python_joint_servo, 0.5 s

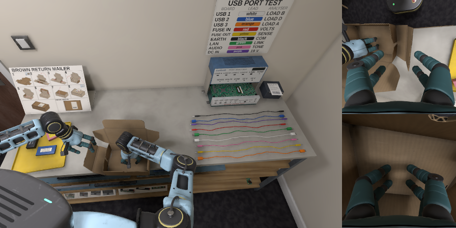R joints 51 20 -78 80 55 -82 -35, 457 -61 868, 0 0 -100, -6 100 0, 30, tips 19 -23 131, 19 23 131, -19 23 131, -19 -23 131. L joints 86 48 -96 103 95 -71 -42, 462 134 1038, -2 -26 -97, 8 96 -26, 60, tips 18 38 131, 19 -38 131, -19 -38 131, -19 38 131. Torso joints 822. Base. Camera 36 -216 1849, 59 -7 -80, -8 -100 3
right.servo_j([0.895, 0.350, -1.355, 1.395, 0.957, -1.425, -0.616])
right.gripper.move(0.030)
right.move_thumb(0.019, -0.023, 0.131)
right.move_index(0.019, 0.023, 0.131)
right.move_middle(-0.019, 0.023, 0.131)
right.move_ring(-0.019, -0.023, 0.131)
left.servo_j([1.503, 0.839, -1.669, 1.801, 1.664, -1.238, -0.728])
left.gripper.move(0.060)
left.move_thumb(0.018, 0.038, 0.131)
left.move_index(0.019, -0.038, 0.131)
left.move_middle(-0.019, -0.038, 0.131)
left.move_ring(-0.019, 0.038, 0.131)
torso.move(0.822)
base.move(0.000, 0.000, 0.000)

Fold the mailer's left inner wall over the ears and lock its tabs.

right.servo_j([0.884, 0.343, -1.363, 1.367, 0.948, -1.405, -0.621])
right.gripper.move(0.015)
right.move_thumb(0.019, -0.018, 0.131)
right.move_index(0.019, 0.018, 0.131)
right.move_middle(-0.019, 0.019, 0.131)
right.move_ring(-0.019, -0.019, 0.131)
left.servo_j([1.499, 0.826, -1.669, 1.787, 1.663, -1.236, -0.728])
left.move_thumb(0.018, 0.039, 0.131)
left.move_ring(-0.019, 0.039, 0.131)
torso.move(0.821)
